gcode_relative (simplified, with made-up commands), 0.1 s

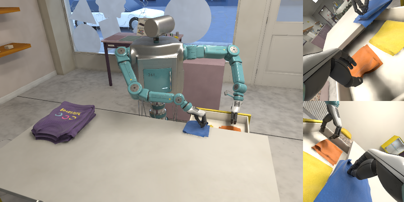R 448 256 817, 11 22 -97, 45 86 25, 0, tips 12 49 122, 21 45 124, 2 49 124. L 349 495 772, 0 0 -100, -93 36 0, 40, tips 15 -19 124, 21 -74 126, 4 -74 126. Base. Camera 1570 -64 1618, -88 1 -48, 3 100 -4

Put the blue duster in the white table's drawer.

T1 G91 G1 X-0.2 Y6.6 Z0.4 A-0.1 B-0.2 C-0.1 S0.0
T2 G91 G1 X0.0 Y0.0 Z0.0 A0.0 B0.0 C0.0 S40.3
